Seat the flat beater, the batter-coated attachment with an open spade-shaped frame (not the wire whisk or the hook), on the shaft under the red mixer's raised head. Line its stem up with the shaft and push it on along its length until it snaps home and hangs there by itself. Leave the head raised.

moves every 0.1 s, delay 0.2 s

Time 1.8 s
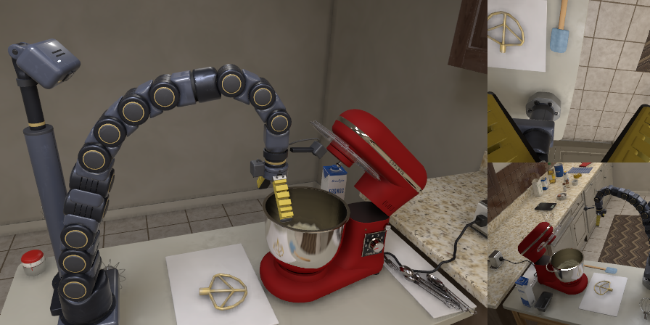C525 R513595410499600500529500404088e465538405

hold
R497504503500499500500
R491510508500497500500
R486516513500491500500
R483520516500484500496
R484520517500478499500
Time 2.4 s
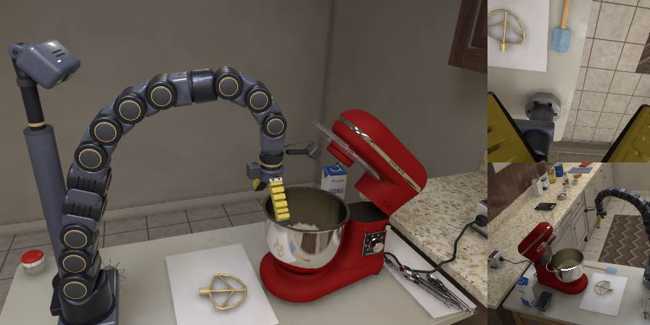C525 R510598412500600500532500405088e464538406

R484521516500474500492
R485522516500472500500
R486522516500471500492
R486522515500471500500
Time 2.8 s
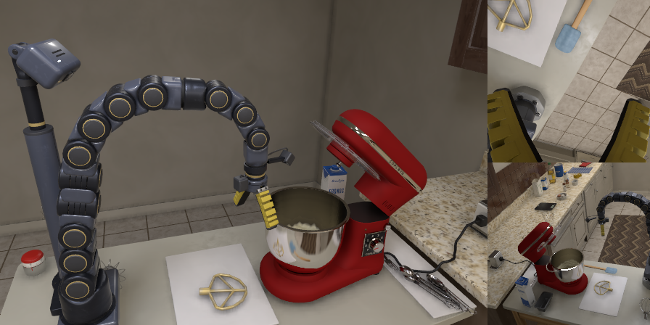C525 R503607419500600500562500422077e459539409

R487522515500472500492
R488523516500472500500
R489523516500471500491
R489524515500471500500
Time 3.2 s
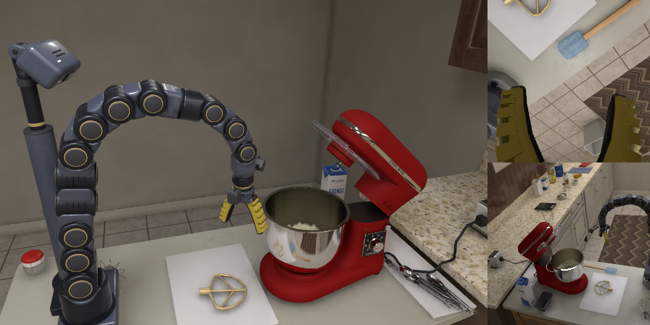C525 R497617426500600500590500455064e458541410

R489525515500472500492
R490524515500472500500
R490524515500472500491
R491525515500472500500
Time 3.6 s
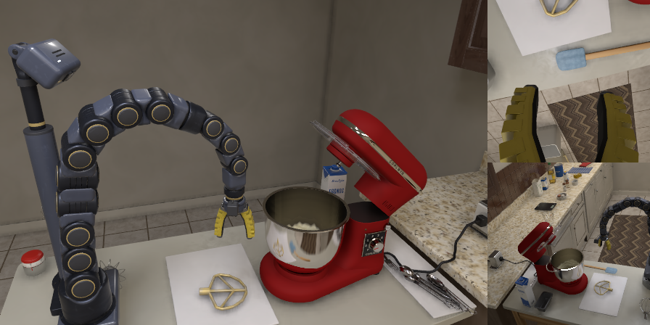C525 R492628433500600500600500497051e459546413

R492525515500472499491
R492525515500471500500
R492526514500471500491
R493526514500472500500
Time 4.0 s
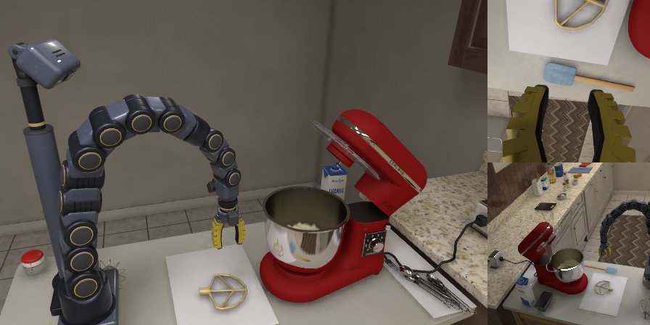C525 R488639439500600500592500540037e463551417

R494526514500472500492
R495526515501472500500
R494527514500472500497
R495526513500472500500
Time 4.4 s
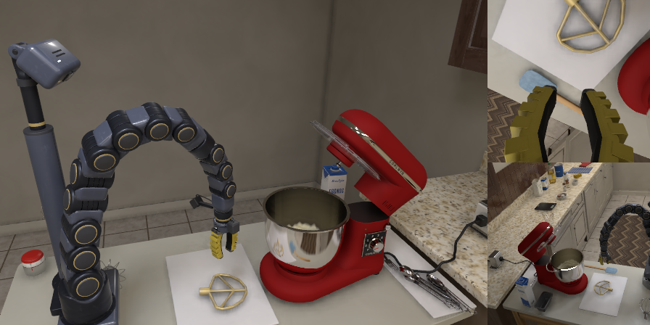C525 R485650446500600500566500575024e467559422

R496527513500471500500
R497528512500472500500
R497528513500472499500
R498528513500475499500
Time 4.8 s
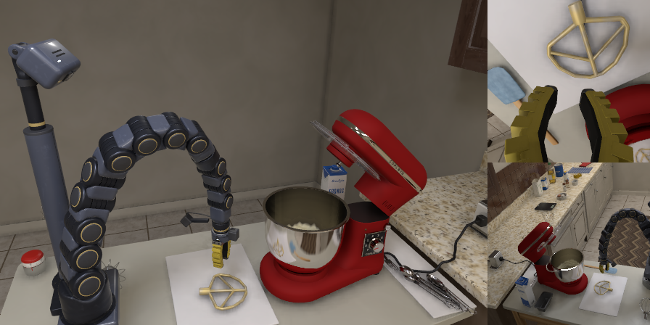C525 R483662451499600499529501596023e472567430

R499530512500479500500
R501528512501485500500
R501524509500492500500
R501514505
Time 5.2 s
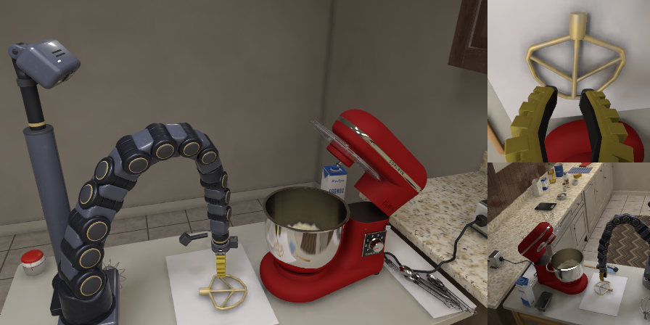C525 R482675457500600500494500600023e476577438

hold
hold
hold
hold
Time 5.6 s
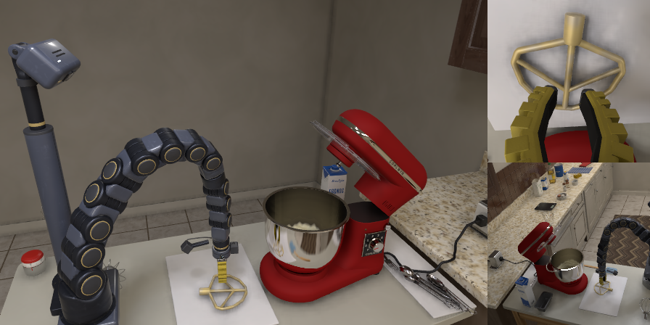C525 R483680459500600500489500599023e478583443

R497506500
R493513499
R492520499500499500500
R494524499
R496524500
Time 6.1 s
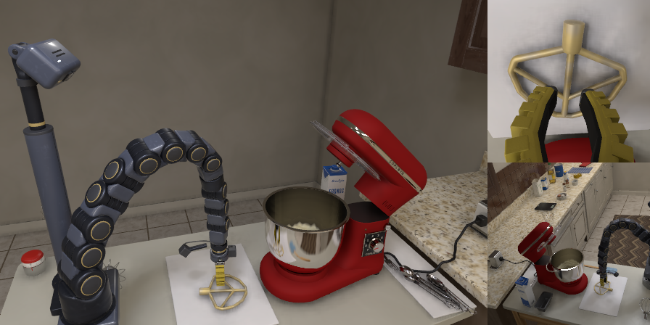C525 R481684458500600500490500599023e478585445

R498521500
R500515501
R500510500
R500505499
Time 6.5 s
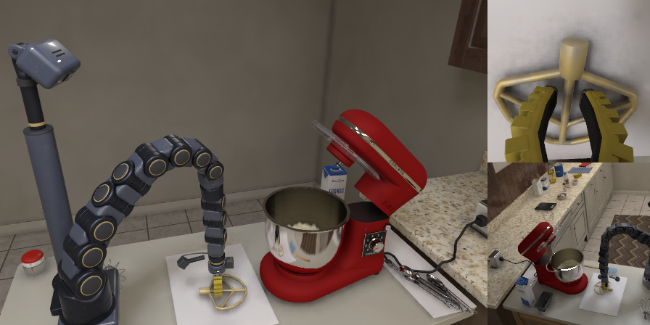C525 R479694459500600500489500599023e478594451

hold
R500502499500500500490
R500502499500500500490
R500502499500500500490
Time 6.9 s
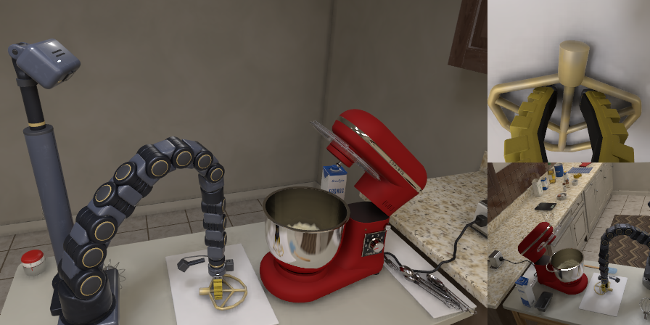C525 R479695458500600500489500599023e478596452

hold
hold
R500502500500499500482
hold
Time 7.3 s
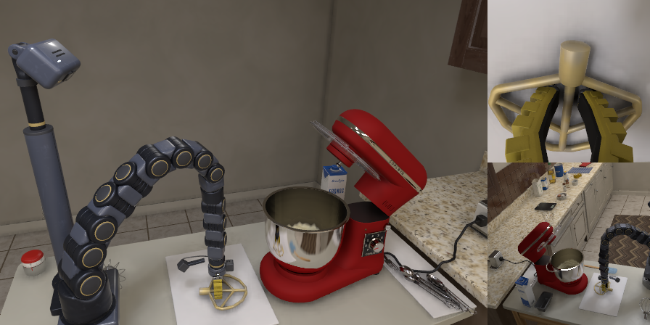C525 R479695458500600500489500599017e478596452

hold
hold
hold
hold
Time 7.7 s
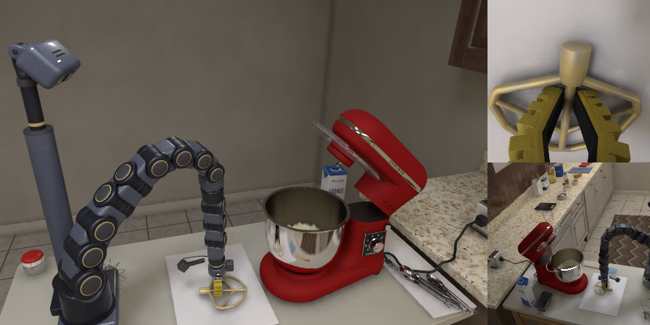C525 R479695458500600500488500599006e478596452

hold
R500497500
R500490500
R500479500500501500500
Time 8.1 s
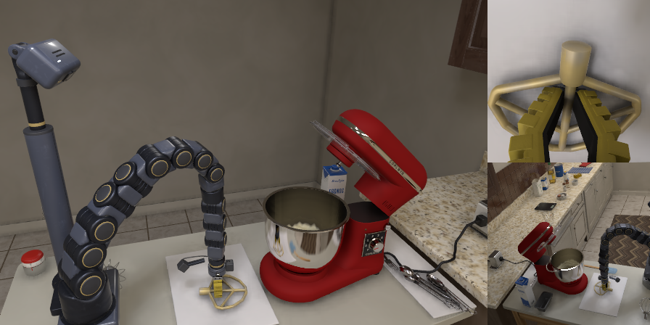C525 R479695458500600500488500599005e478596452

R499470499499503500500
R499462500500509500500
R498459500500516500500
R499461500500522500500
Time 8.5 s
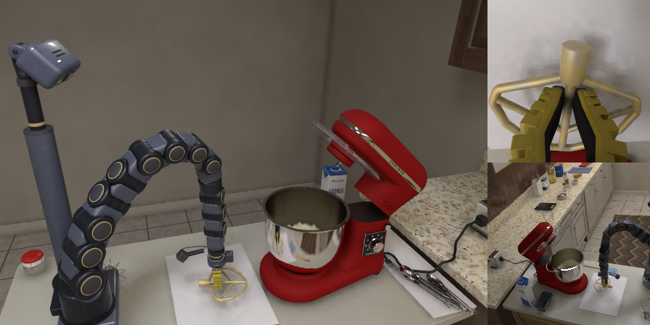C525 R479685458500600500492500600004e477588448

R499466500500526501500
R501467501500528501500
R501469500500528500500
R503468502500527500500
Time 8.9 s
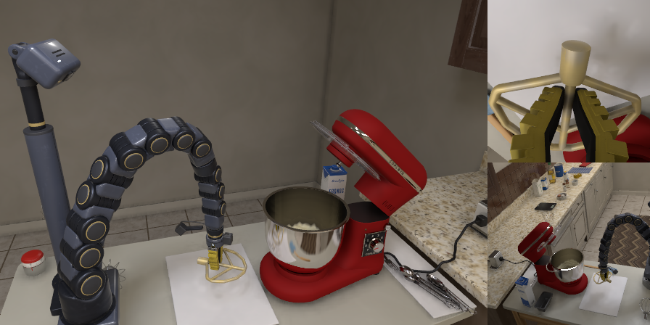C525 R479669458500600500526500596004e472574440

R503469501500527500500
R505468502501528500500
R506469502500528500500
R507469503500527500500
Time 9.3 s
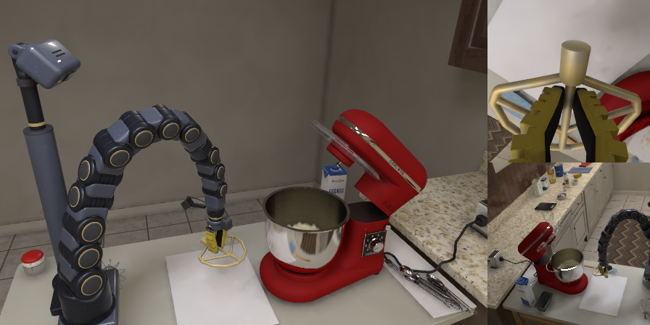C525 R480655459500600500563500577004e467564436

R507469503500527500500
R509469504500527500500
R510470504500527501500
R512472504500527501500
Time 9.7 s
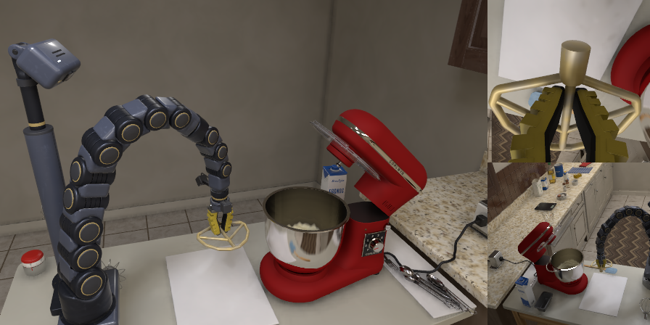C525 R483641460500600500590500545004e463556433

R515473505500528500500
R516475505500528500500
R519475507500527500500
R520477507500527500500
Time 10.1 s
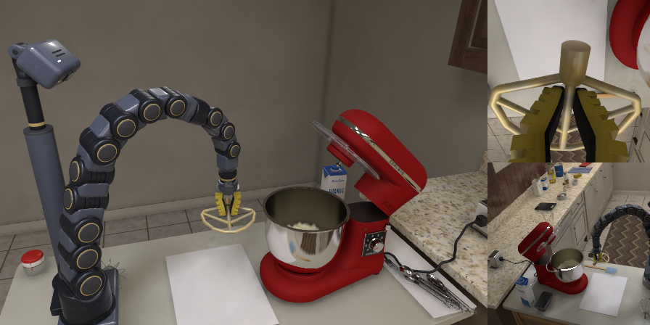C525 R489629462500600500600500504004e461550434

R522478508500528500500
R524481508502527499500
R524484508504527498500
R525487509508526495500
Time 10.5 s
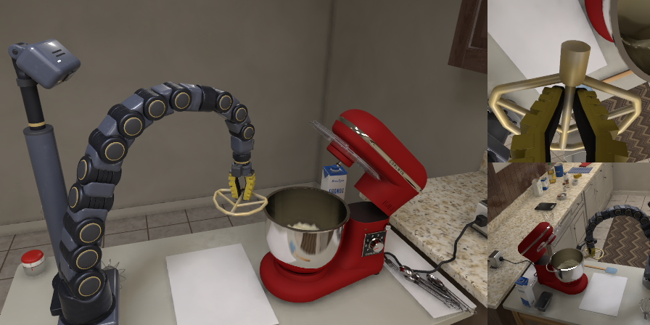C525 R498619465500600500593500463004e463548437

R525490508509525493500
R526492508510524491500
R526494509509524490500
R526497509508524489500
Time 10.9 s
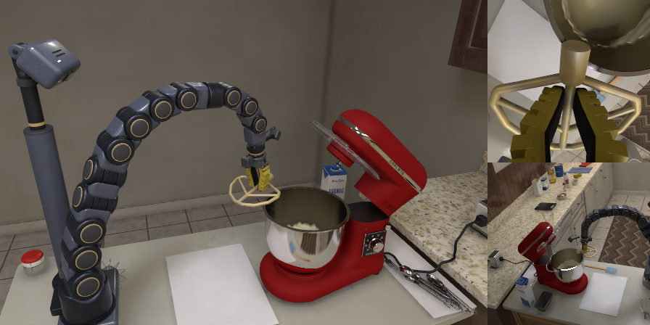C525 R509615469510599510572500431004e467548437

R527499509507524488500
R531502510507522486500
R535506512507519484500
R540512513508512480500
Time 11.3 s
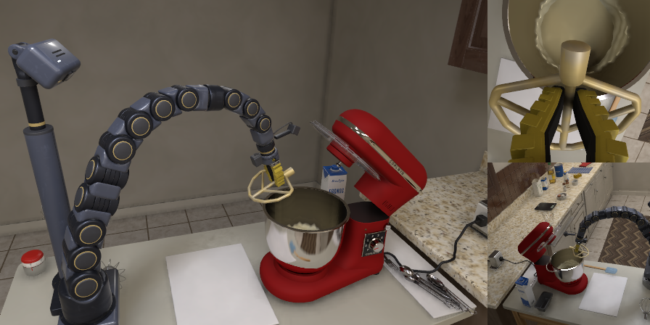C525 R521614473532594514543499410004e466550439

R542517513507505478500
R537519511505501481500
R530518509504500485500
R522516506502500491500
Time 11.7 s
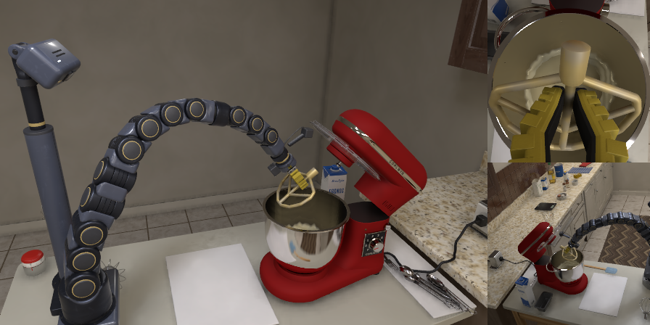C525 R538619479559579517528500404004e469558447

R514512504
R507506502
hold
R500500500
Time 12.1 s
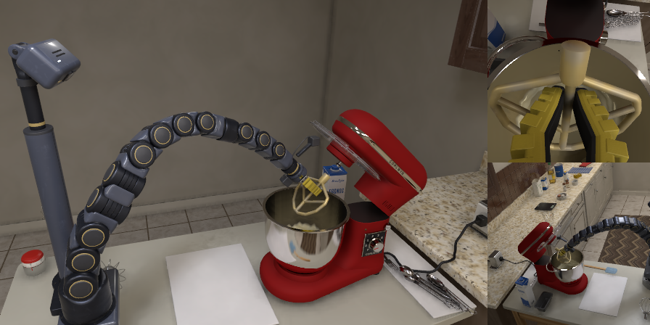C525 R547626481567571519528499404004e474567451

hold
hold
R502498501
R505495502500499501500
R506493503
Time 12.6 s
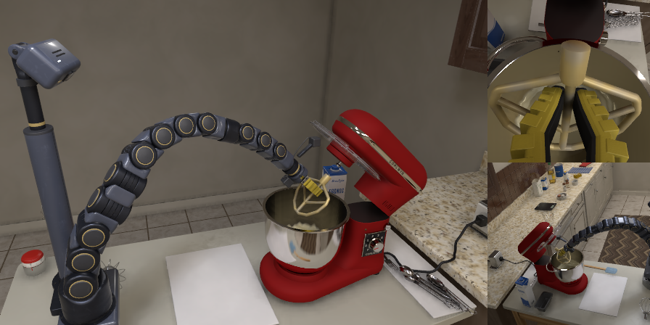C525 R547626481567572519528499404004e475568451

R506492503500500501500
R507491502500500501500
R507490502
R506492502
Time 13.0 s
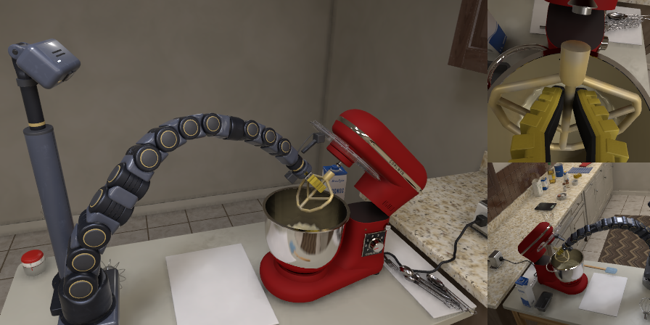C525 R550623483566573520529500404004e477567450

R504495501
R503496501
R503496501
hold
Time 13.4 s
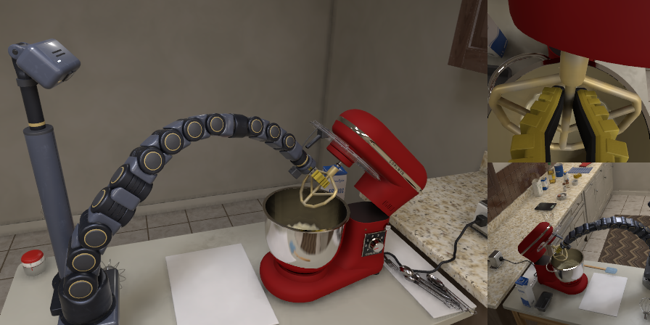C525 R552620483565573520529500404004e479567449

hold
hold
hold
R500500500500500500500
hold
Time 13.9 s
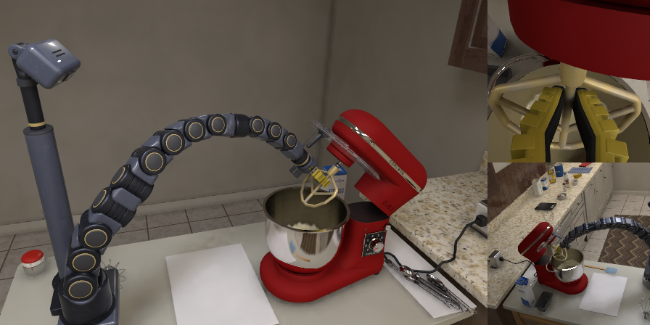C525 R552620483565573520529500404004e480567449

hold
hold
R500500500
hold
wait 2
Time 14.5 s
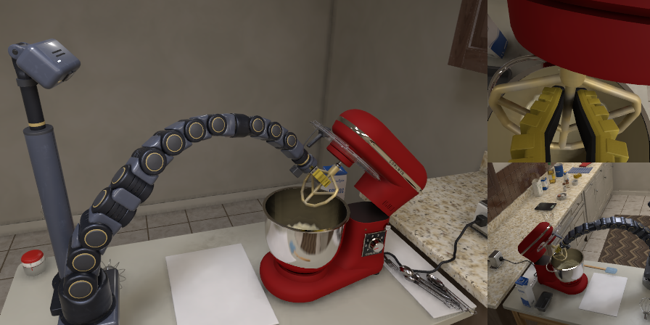C525 R553620484565573520529500404004e480567449

R500499500500500500518
R500500500
hold
hold
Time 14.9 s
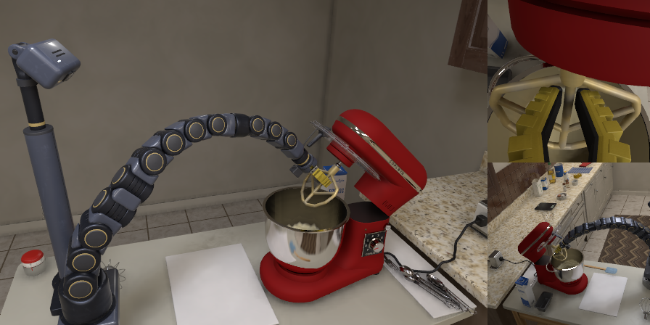C525 R553620484565573520529500404022e480567449

hold
R497497499
R493492498
R487486496
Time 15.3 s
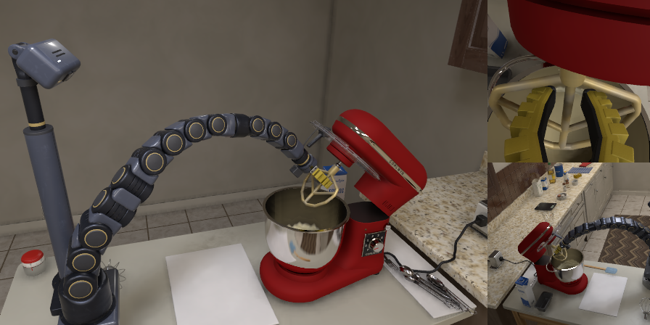C525 R553620483565573520529500404026e480567449

R480480494500500499540
R474476492500500500540
R468476491500500500540
R466478491500500500540
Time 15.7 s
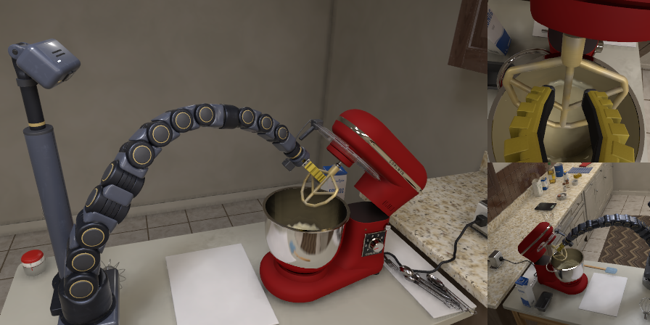C525 R546613481566573520529499404036e474562448

R468485491
R474492492
R481494494
R489498497
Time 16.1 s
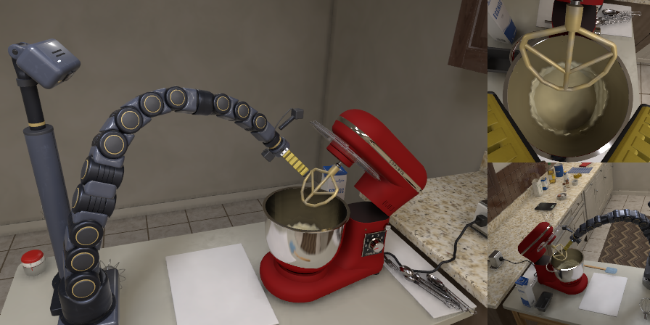C525 R532605477566573520529500404088e460552445

R496498499
hold
hold
hold
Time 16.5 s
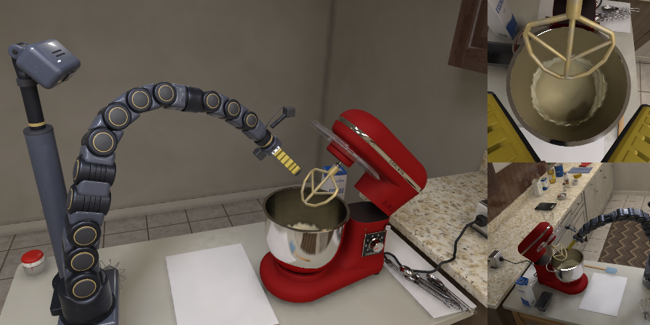C525 R528604476566573520529500404088e454549444

hold
hold
hold
hold
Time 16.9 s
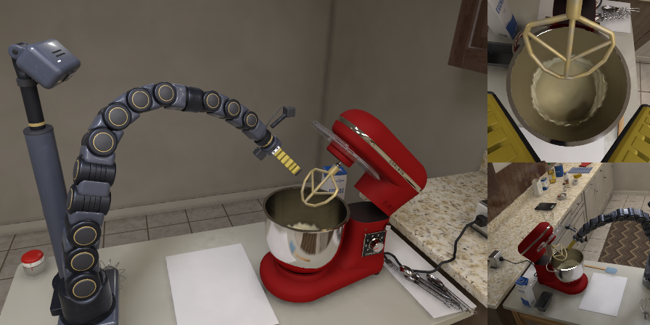C525 R528604476566573520529500404088e454549444

hold
hold
